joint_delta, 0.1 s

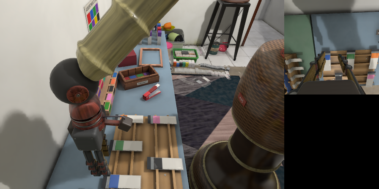R joints -22 53 18 59 1 51 23, 716 276 83, -4 -1 -100, -3 -100 1, 47. Torso joints 259. Camera 611 537 553, -1 -76 -65, -100 1 0

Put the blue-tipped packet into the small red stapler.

R487566469436526570498500
